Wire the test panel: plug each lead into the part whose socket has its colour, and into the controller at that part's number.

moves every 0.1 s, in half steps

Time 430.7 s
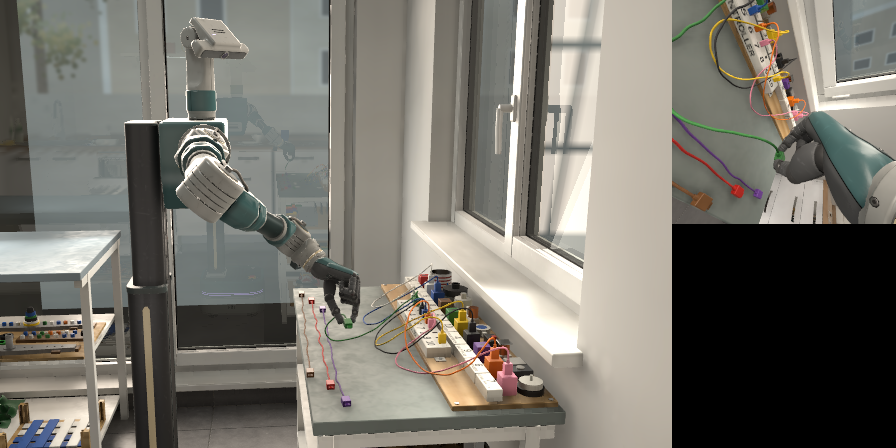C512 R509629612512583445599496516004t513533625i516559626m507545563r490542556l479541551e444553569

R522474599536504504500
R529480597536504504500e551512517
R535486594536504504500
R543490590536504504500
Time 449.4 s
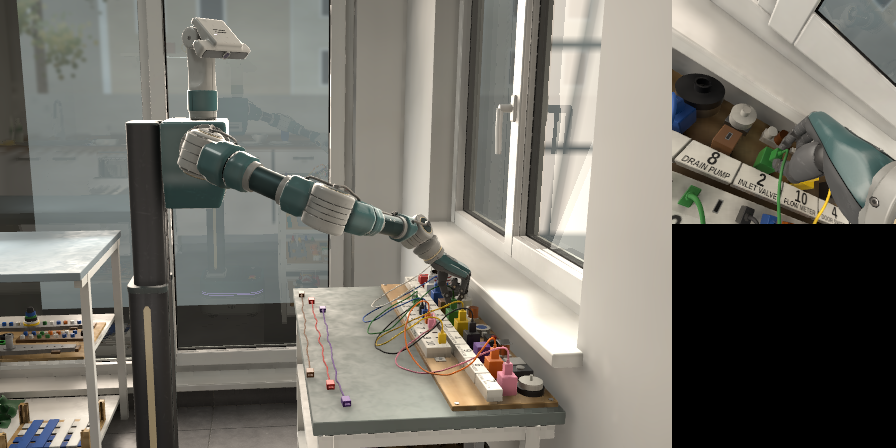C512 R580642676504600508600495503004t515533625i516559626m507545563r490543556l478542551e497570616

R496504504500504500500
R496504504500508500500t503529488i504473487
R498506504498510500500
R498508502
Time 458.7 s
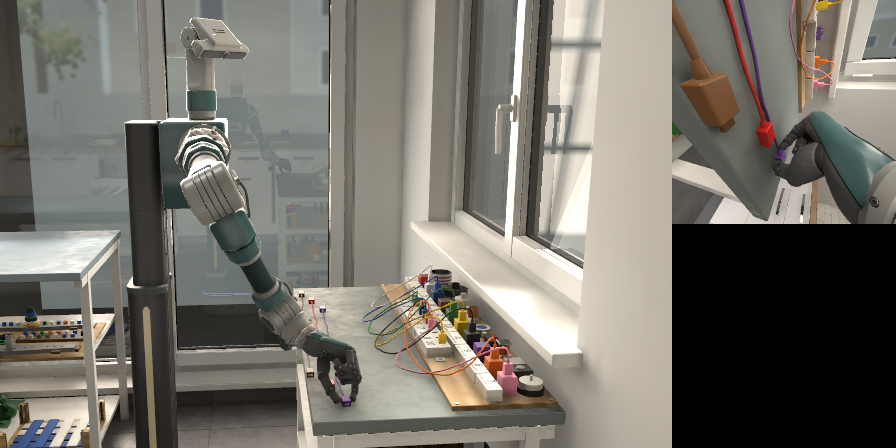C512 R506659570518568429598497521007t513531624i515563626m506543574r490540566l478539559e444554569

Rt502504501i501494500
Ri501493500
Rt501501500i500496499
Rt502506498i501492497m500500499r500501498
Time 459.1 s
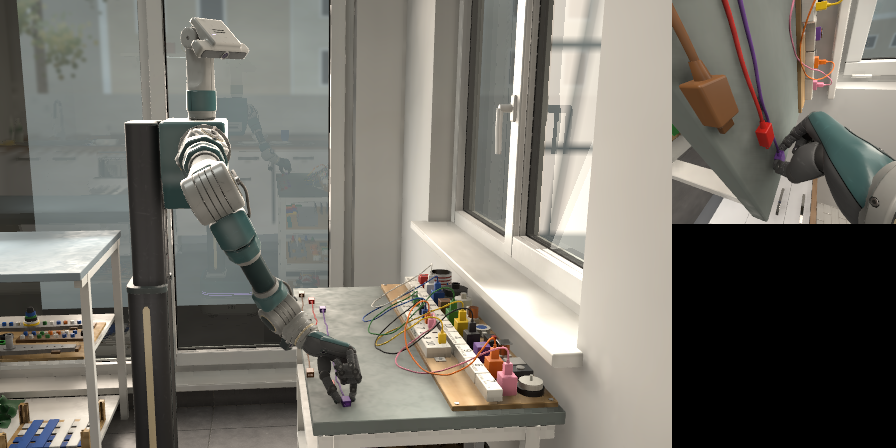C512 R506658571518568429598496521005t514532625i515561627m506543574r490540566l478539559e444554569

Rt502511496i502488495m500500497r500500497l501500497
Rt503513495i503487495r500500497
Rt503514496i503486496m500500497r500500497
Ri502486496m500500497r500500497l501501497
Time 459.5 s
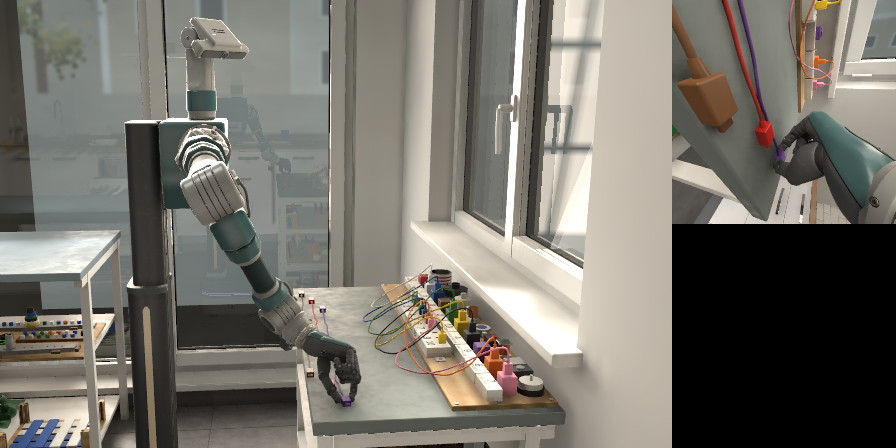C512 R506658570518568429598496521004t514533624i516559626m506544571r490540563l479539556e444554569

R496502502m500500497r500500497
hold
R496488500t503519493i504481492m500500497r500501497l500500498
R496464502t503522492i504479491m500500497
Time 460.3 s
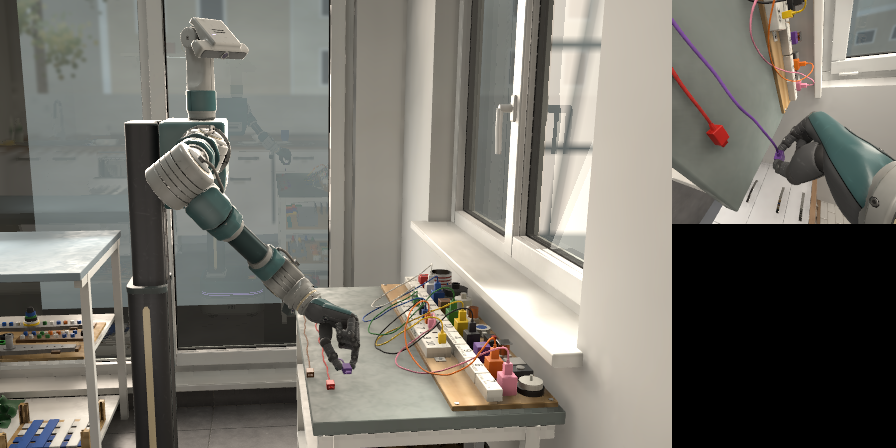C512 R507642572516573433598497519004t514532624i516559626m506544564r490541557l479541552e430546567

R534416542534502502500i501490497r500501499
R549436551536502504500m500501499r500502499
R559456555536504504500
R563470553536504504500
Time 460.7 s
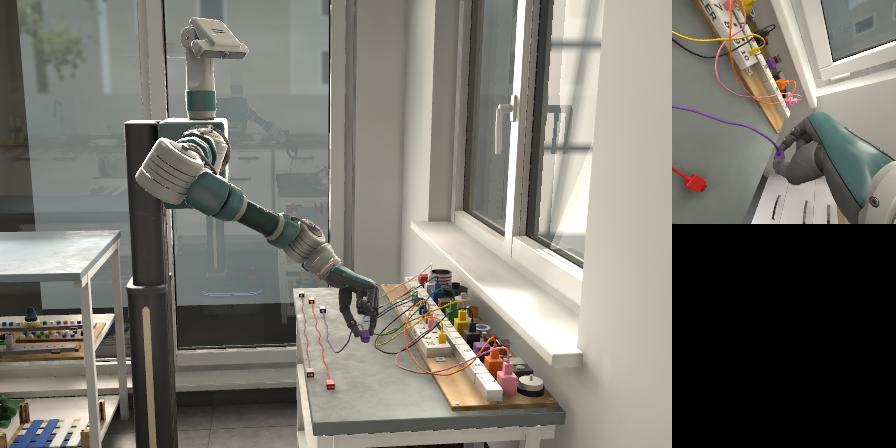C512 R518627585512590457599494515005t515532624i516560626m506545563r490543556l478541551e425544566

R565480550536504504500
R565486548536504504500
R565490545536502504500
R566494542536502504500
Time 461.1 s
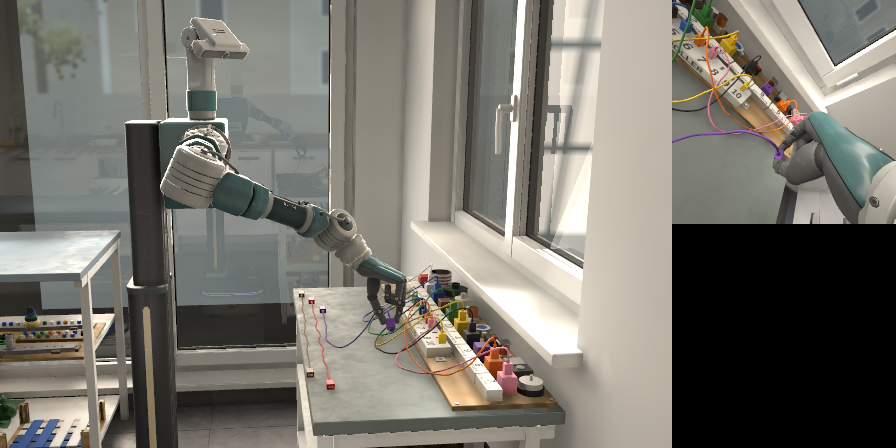C512 R531625594509597479599493512005t515533624i516560626m506545563r490543556l478541551e435546567

R568496540536504504500
R568498540536504502500
R570500538536504502500
R574500536536504504500
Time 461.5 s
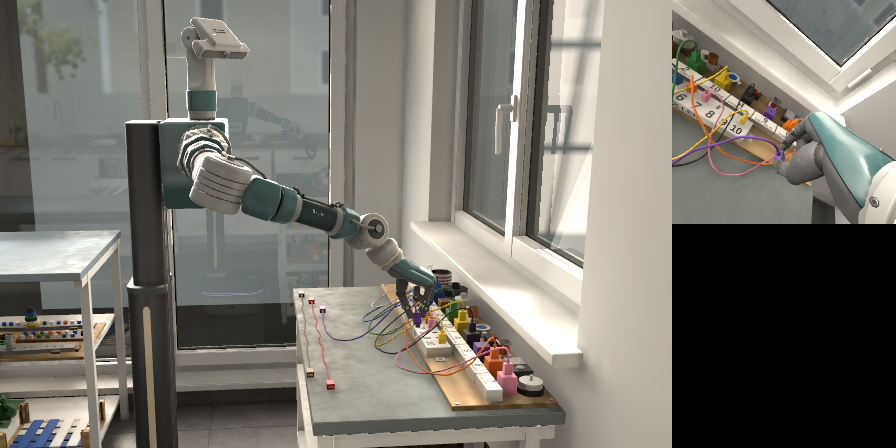C512 R548625604506599509600493507005t515533624i516560626m506545563r490543556l478541551e448550570

R580504536536504504500e572518526
R586508535536504502500e578522534
R590512535534504502500t501511497i502488496e580530542
R592518533530504502500t501514496i502486495
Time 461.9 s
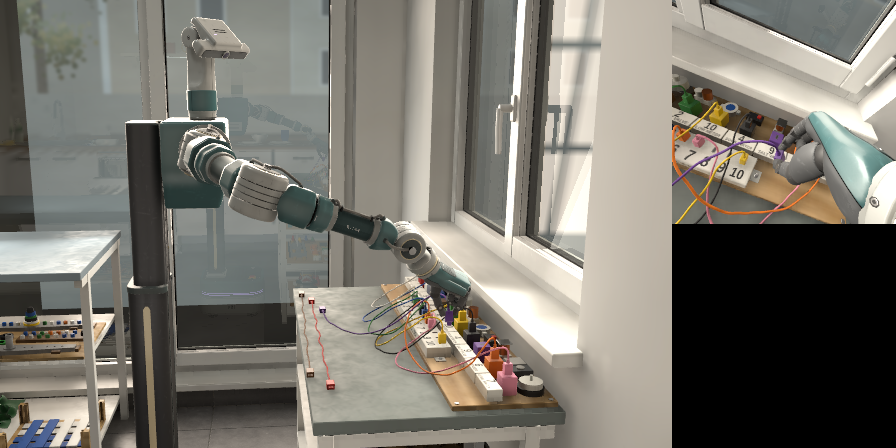C512 R565627611504595532600494503005t515533624i516560626m506545563r490543556l478541551e464555577

R590526531522502503500t502516495i503484494
R582534526t503518494i503482493
R563538519t503520493i503481492
R539540512500502498500t503522492i502479491
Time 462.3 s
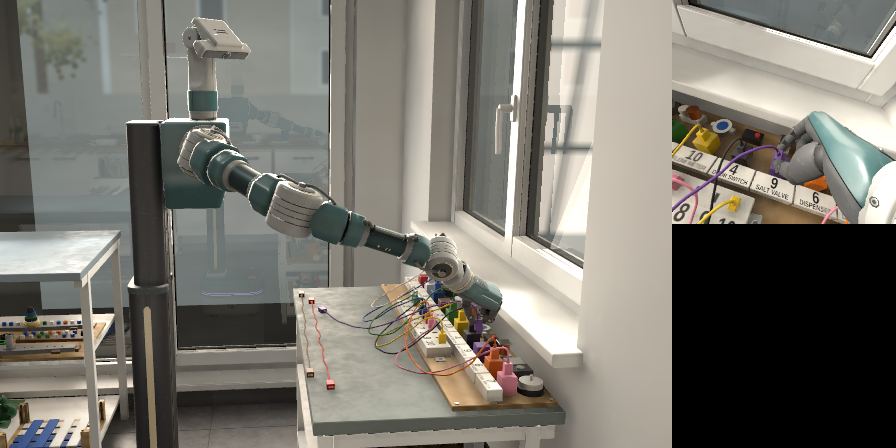C512 R583635617503591541600496502004t514533624i517559626m506545563r490543556l478541551e480565591

R516532505
Rt503519493i503482493
Rt503513496i502489496
Rt503511497i502491497
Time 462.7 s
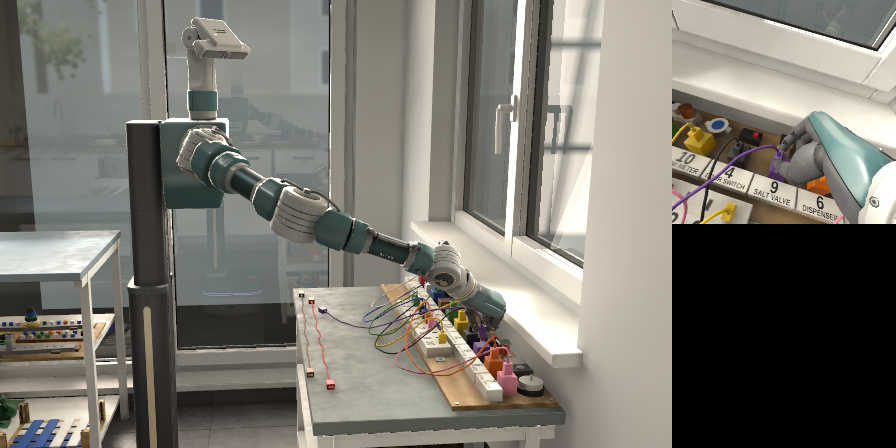C512 R585639617504591542600495501004t514533624i516559626m506545563r490543556l478541551e482569594

R498498502
hold
hold
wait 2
R494494502
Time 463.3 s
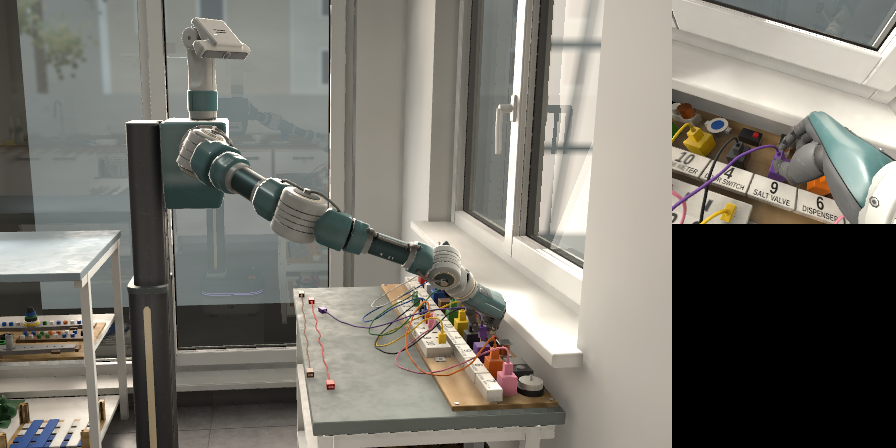C512 R586639617504591541600495501005t514532624i516559626m506545563r490543556l478541551e482569595

hold
hold
R498498504
hold
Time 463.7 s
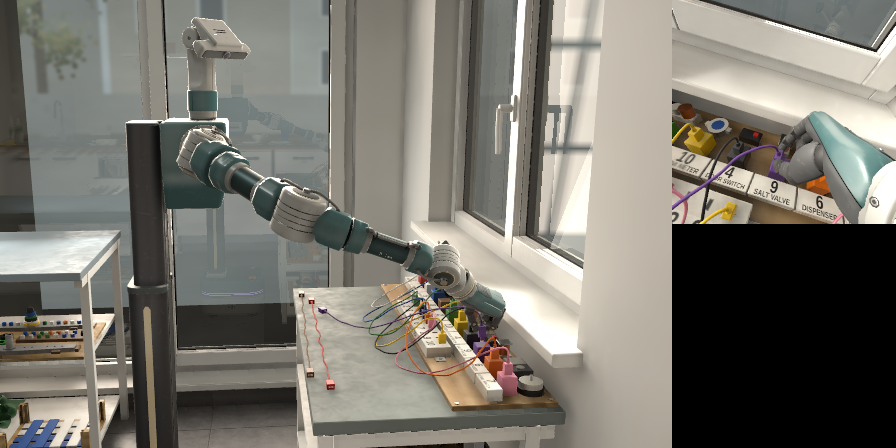C512 R585639617504591541600495501005t514532624i516559626m506545563r490543556l478541551e482569594

R496498502502500500500
R496502498510500501500
R498506494518500503500
R500510496518500505500
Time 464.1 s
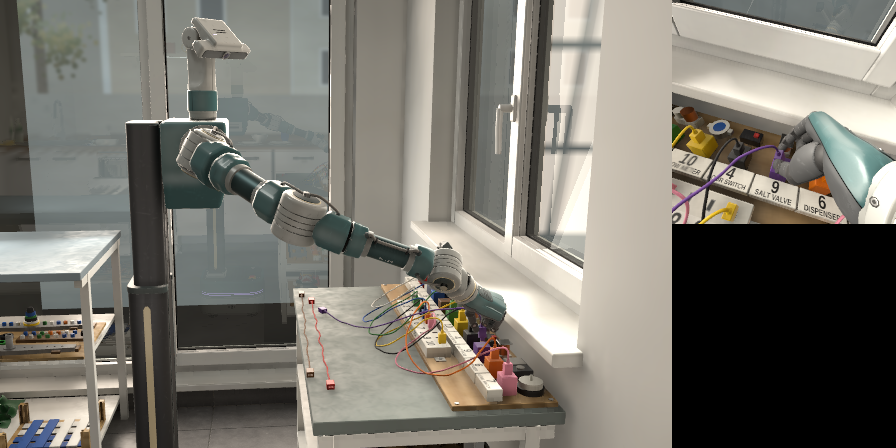C512 R585640616503588548600496500005t514532624i516559626m506545563r490543556l478541551e483572596

R498510498514500503500
R496506500508500502500
R496502500
R496500502
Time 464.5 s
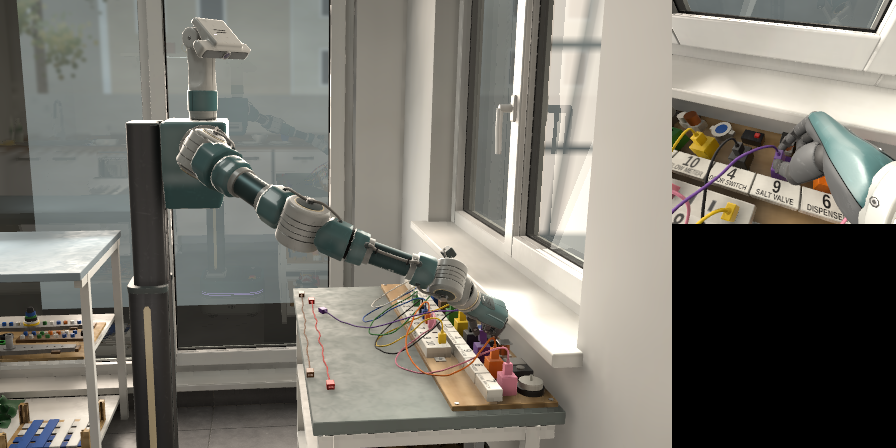C512 R585641616502584554600498500005t515532624i516559626m506545563r490543556l478541551e484575599

hold
hold
R498500500486500499500t502513496i501487496
R498500500472500498500t502519493i502482493e499472486
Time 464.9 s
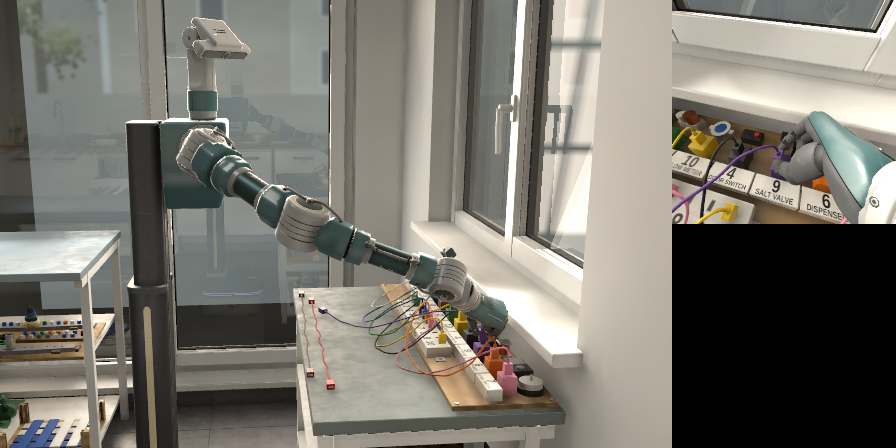C512 R586642616502586551600498500005t515533624i516559626m506545563r490543556l478541551e484574599

R496500500466500496500t502522492i503479491
R494500500466500496500t502524491i504476490
R494502500464500498500t502527489i505474488
R496502500464500498500t502528488i505473487
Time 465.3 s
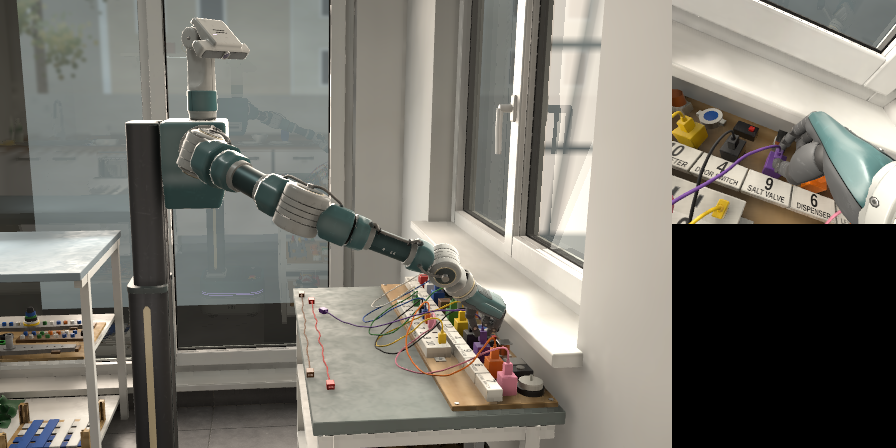C512 R586642615504596529600496502004t515533624i518559626m506545563r490543556l478541551e484566595

R498502500464500496500
R496502500468500496500t504528488
R494500504480500497500
R494500506e508490506
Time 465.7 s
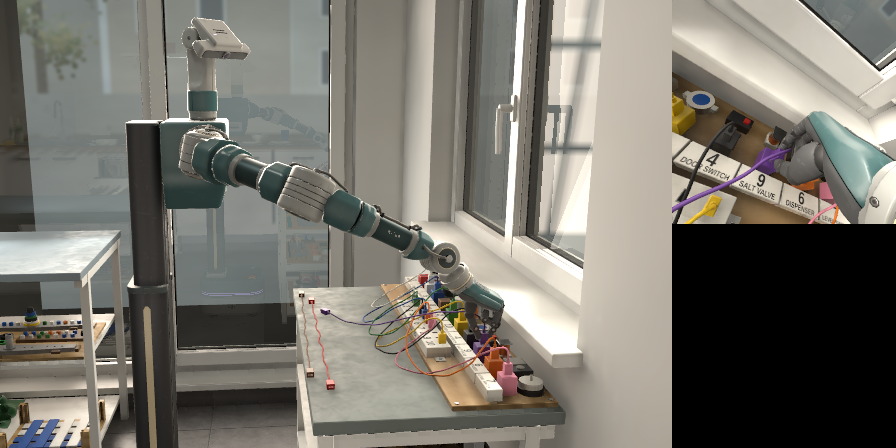C512 R586642615506599509600494503003t513533624i516559625m506545563r490543556l478541551e487558595

Re506494506
R496500502498500500500
hold
hold
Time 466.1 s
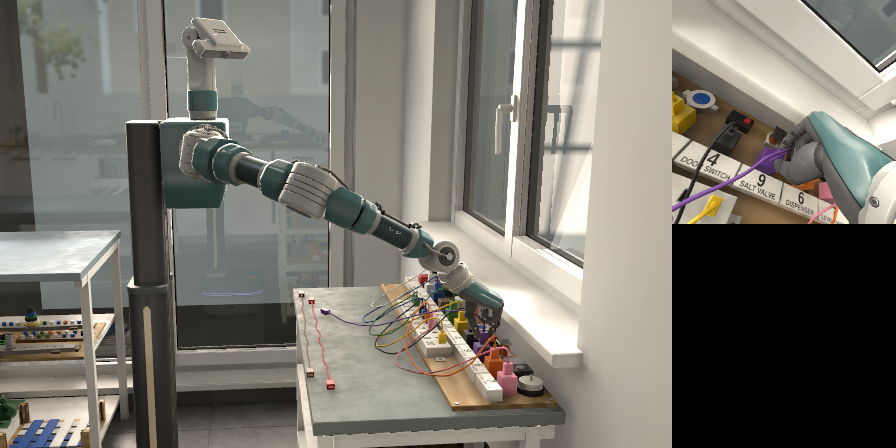C512 R586642615506600508600494503003t513533624i516559625m506545563r490543556l478541551e487557596

hold
hold
Rt506528488
hold
R496500504
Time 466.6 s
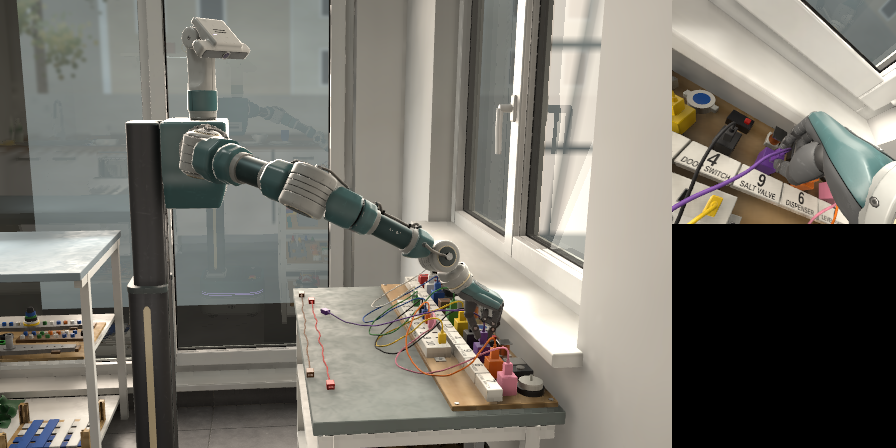C512 R586642615506600508600494503004t514533624i516559625m506545563r490543556l478541551e487557596

R496500506t505527489i504474489
R496502506500502500500
R496502504500508500500
R496502504500512498500
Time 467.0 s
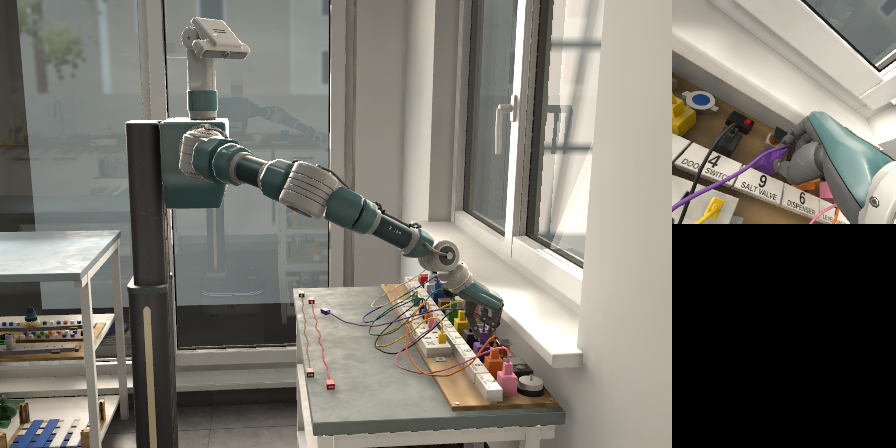C512 R586642616506600508600494501004t514533624i517559626m506545563r490543556l478541551e488557596

R496504504500512498500
R494506504500504500500
R494508502498492500500
R494508502498494500500
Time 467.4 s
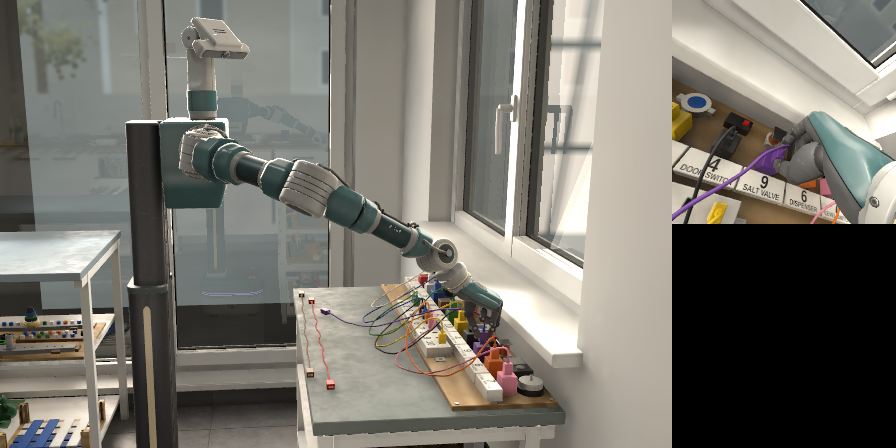C512 R586642616507599507600493498003t514533624i517559626m506545563r490543556l478541551e488557596

R494510502500510500500
hold
R492512504500500500500
R492512502500498502500t507527489e504500506
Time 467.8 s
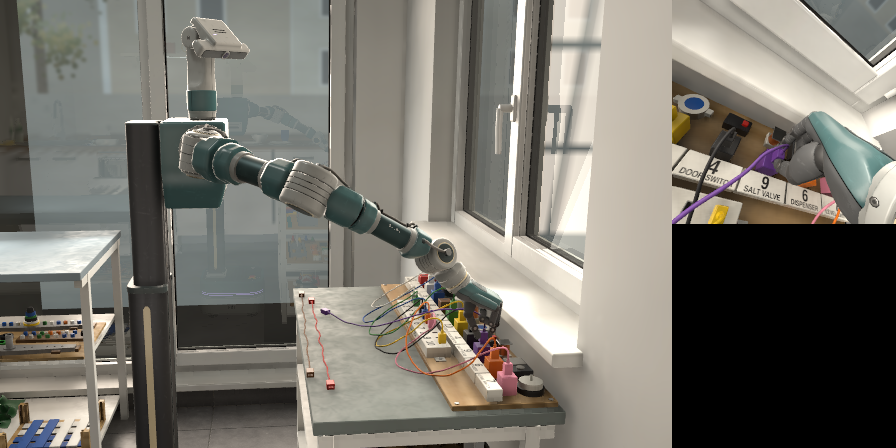C512 R586642616508599508600492495003t514534624i517559626m506545563r490543556l478541551e488557596

R492514500498510502500
hold
R494508502500496500500
R496510502500488500500
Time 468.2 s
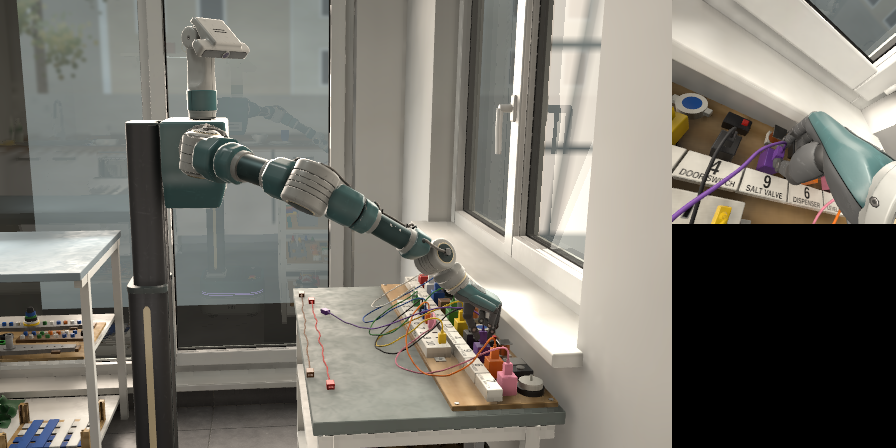C512 R586643616507599507599493492003t516534624i517559626m506545563r490543556l478541551e488556597

hold
hold
hold
hold
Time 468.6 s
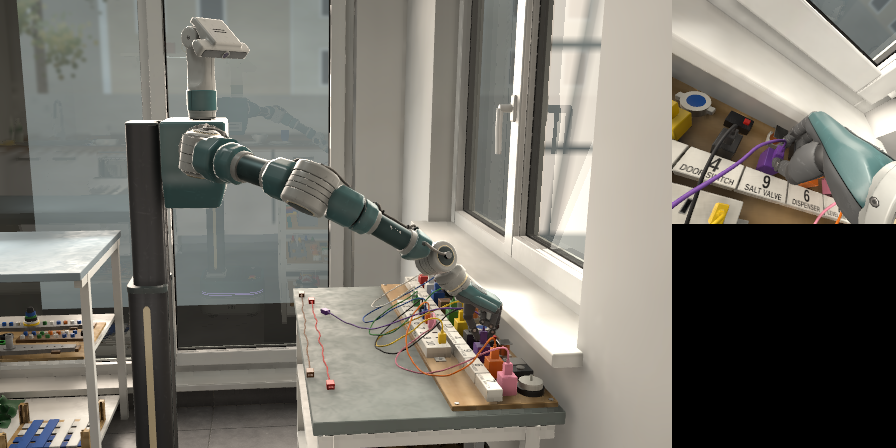C512 R586644616508599507600493496003t517534624i517559626m506545563r490543556l478541551e489556597

R494504498t503530486i505469484
R492502496500498502500t504534484i506466482
R494504496500492502500t504534483i506465481
R494506498498484500500
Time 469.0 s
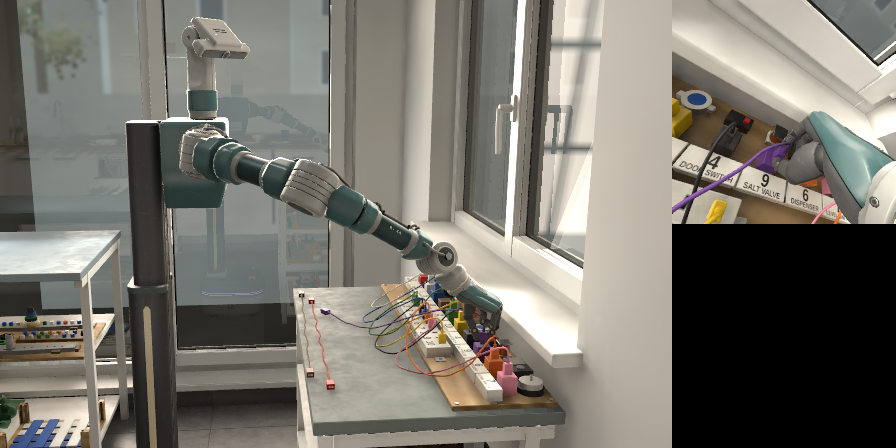C512 R586644616507599508600494497003t517534624i516559626m506545563r490543556l478541551e488556597

R492508500498480498500
R494510500500482500500
R494512502500492500500t501533484
R494514504500502500500
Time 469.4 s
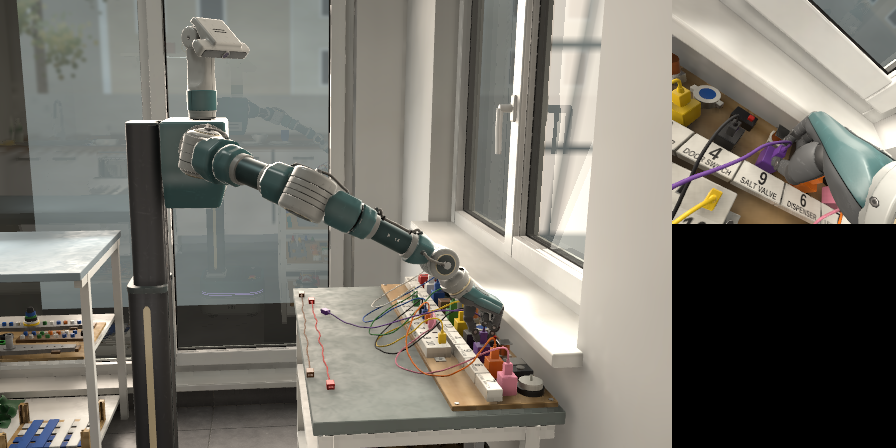C512 R586644615506599508599493509003t518535623i516559626m506545563r490543556l478541551e487559597

R494516504500508500500
R494518504
R492520504
R492520502498498502500
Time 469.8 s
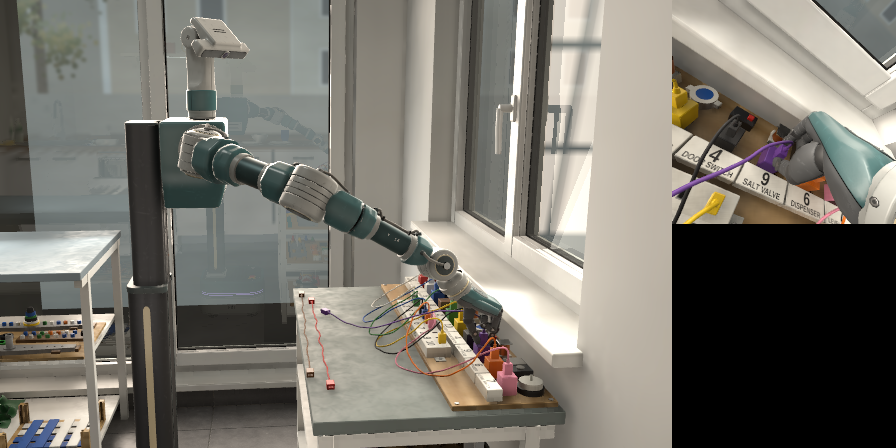C512 R586646615507599509600492505003t516535623i516560626m506545563r490543556l478541551e488559597

R492518502
Ri507464480
hold
R492518502498498500500
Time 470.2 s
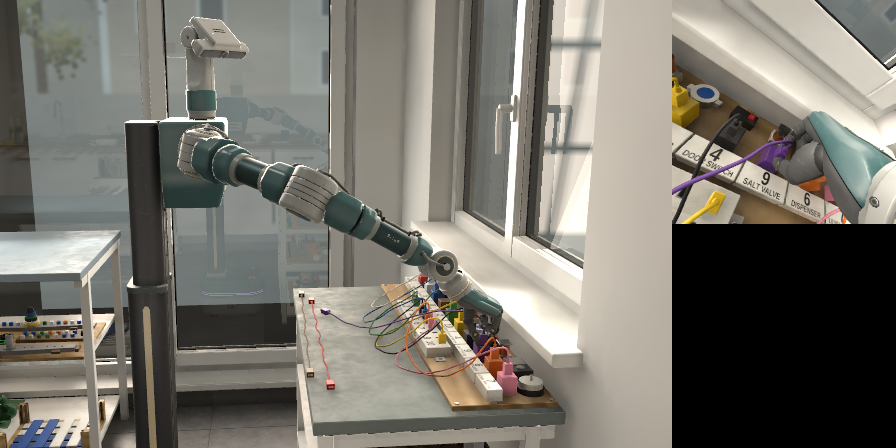C512 R586646615507599508600493506002t516535623i516560626m506545563r490543556l478541551e488559597

hold
hold
R494508502t502530486i506467482e502498502
R496500502t501521492i504476490e502496500
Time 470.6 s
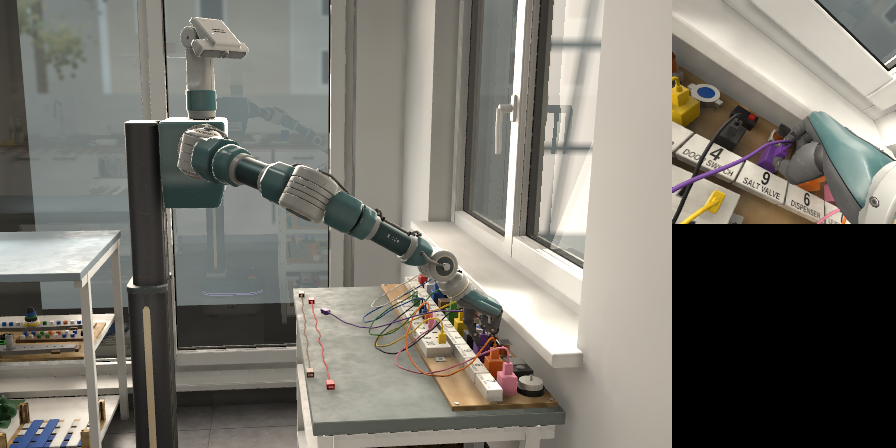C512 R585646615507599508600493506002t517535623i516560626m506545563r490543556l478541551e488559597

R496498502t500507498i501491497e502498500
Rt500499500i499500500
Ri499501500
Rt500499500i500502500
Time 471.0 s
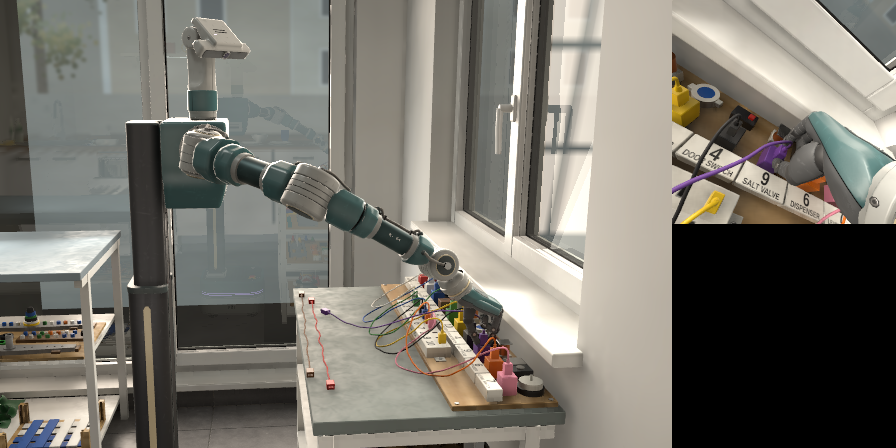C512 R586646615506599508600493507006t516533624i515562626m506545563r490543556l478541551e488558597

Rt500498500i500502500
Rt500496500i500505499m500500502r500499501l500499501
Rt499495500i499503499m500501504r500499502l501497503
Rt498495501m500499506r500498506l500498505
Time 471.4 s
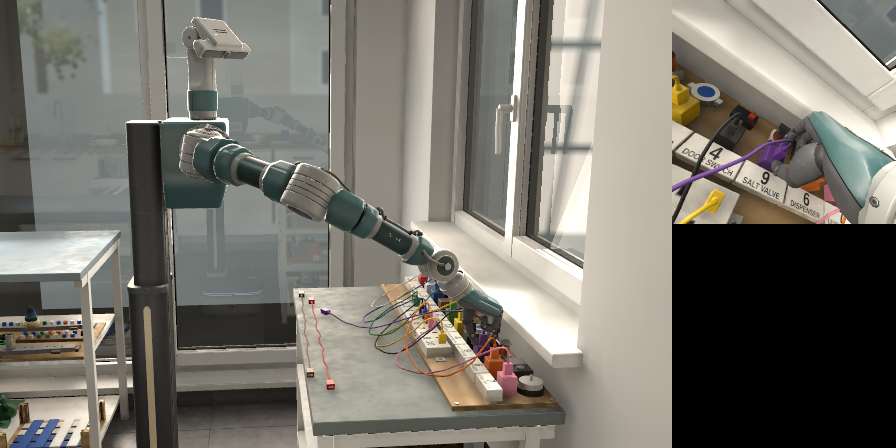C512 R586646615506599508600493507011t516529624i515566626m506545565r490542557l478540552e488558597

Rt499499501i500499500m500497506r500499504
R496494504m500499506r500497504
R496476508492498500500m500500505r500499505l501500502
R497458510484498503500t500503500i500497500m500501504l501500504
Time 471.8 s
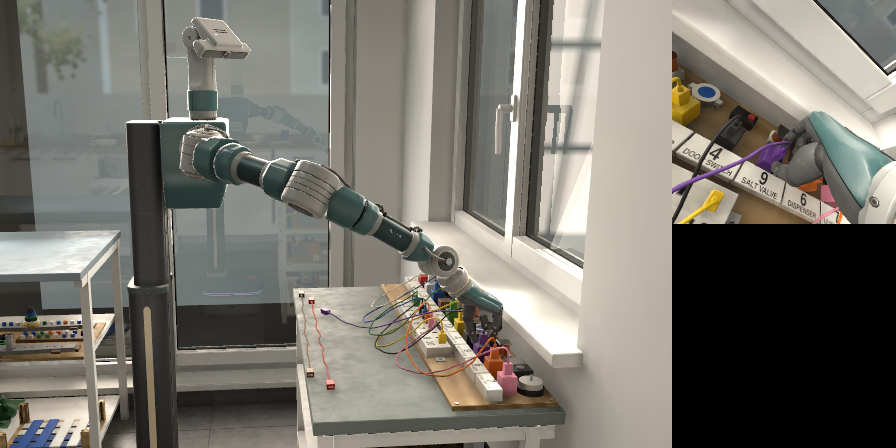C512 R586643616506600504599494508011t515528625i515565626m507543573r490540564l479539557e488556597

R497460510t500506500i500495500r500501503
R494478506496500500500i500494500
Ri500497500
Rt500505498i501494498m500500499
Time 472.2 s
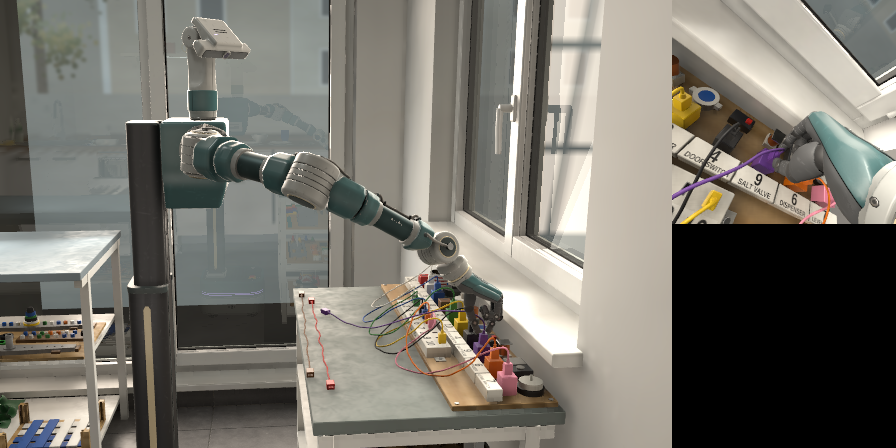C512 R585639616505600501600495508003t515534625i516559626m507544574r490540566l479539560e488552596

Rt499502500i500498500m499500500
R496500504t500504499i501495499
R496504504t500508498i501492498m500500497r500500497l500500498
R496506502t500499500i500501500m501500500r499500500l500499500
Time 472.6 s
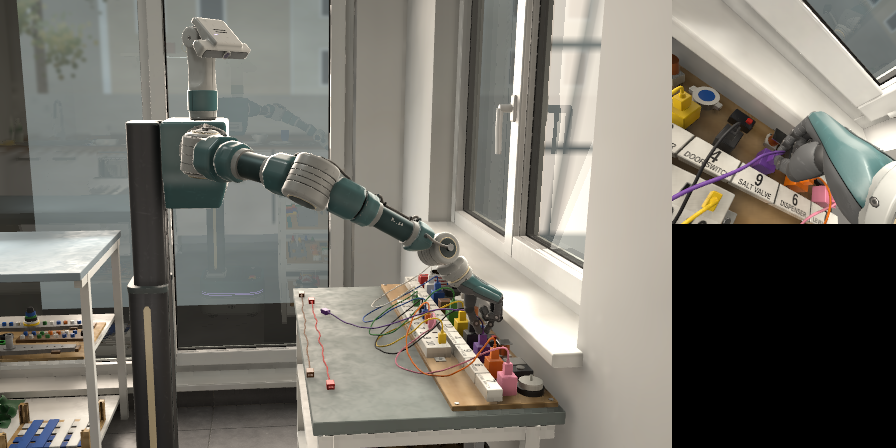C512 R586640616505600501600494508000t515538624i516555625m506544572r490540564l479539559e489552597

R496508502i499503501m500500501r500500501l500500501
R494512500t500497501i499504501l500500501
R494514500
R494518500
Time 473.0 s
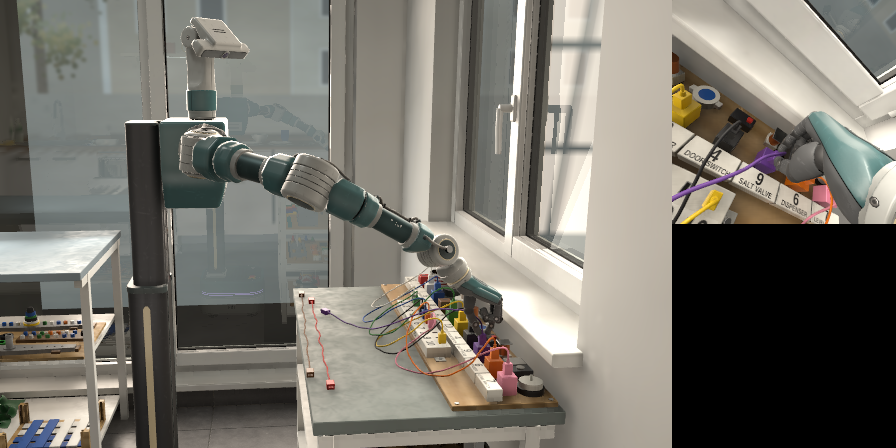C512 R585640616506600501599494508000t515536624i516558626m506544574r490540566l478539560e489553597

R494520500t501498501i500502500
R494522498
Rt501497501i500501500
hold
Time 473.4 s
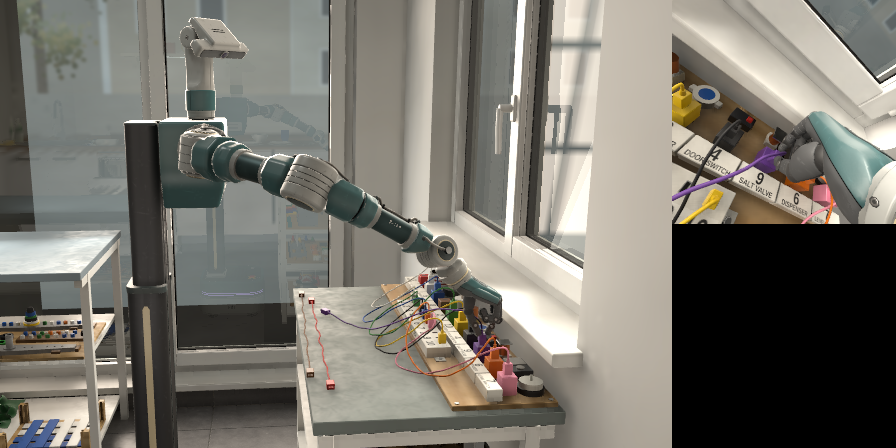C512 R585641616506600501599494508000t515537624i516560626m506544574r490540566l478539560e489554597

R496522500t500501500i500496499
Rt501506498i501492497m500500497r500500498l501500498
R494520500t501505499i501493498r500500497
R496508502m500500497l501500497
R496496502m500500498r500500498e504492500
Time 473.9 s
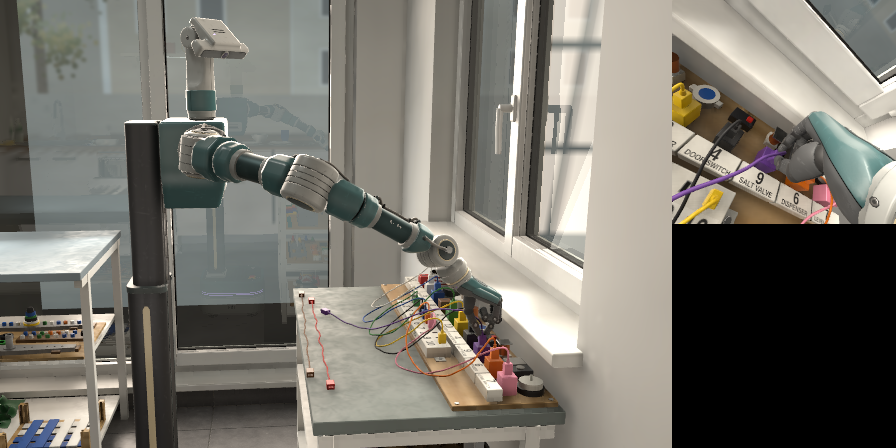C512 R585640616505600501600495508000t515538624i516556625m506544571r490540563l479539557e489554597

R496496502t500501500i500498499r500500499l500500499
R496496502t500495500i499505500m500500502r500500502l500500502
Rt500491501i499509501m500499503
Rt500490501i499509501m500499503
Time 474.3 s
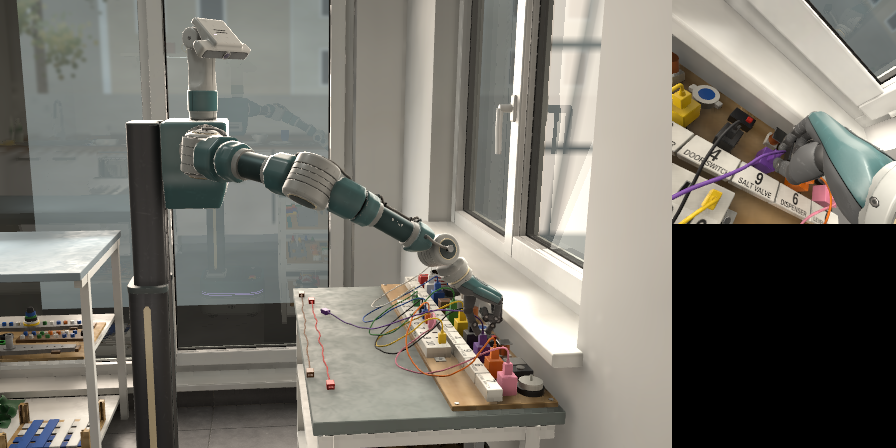C512 R585640616505600501600495508005t515532624i516561625m506544573r490540565l479539558e489552597

Rt500494501r500500502l500500501
Rl500500501
hold
R494494504
R490476509
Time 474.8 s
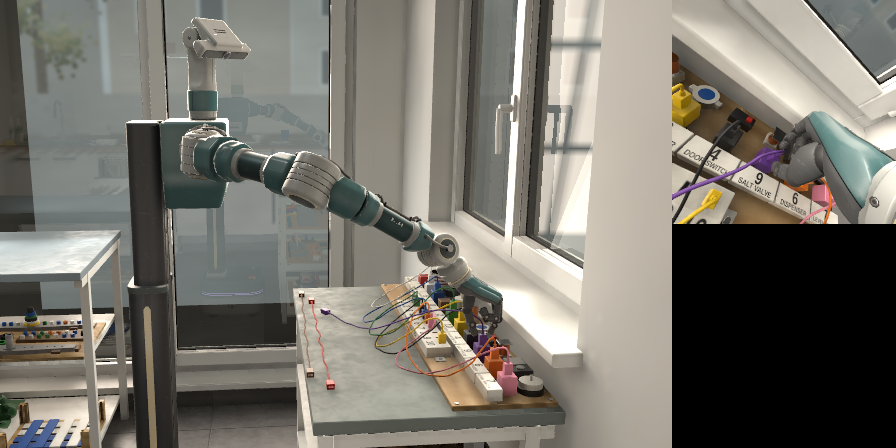C512 R585640616505600501600495508011t515528625i515565625m506543574r490540566l479539559e489552597

R483456517
R462446536
R443450557502498502500
R432462568506494504500
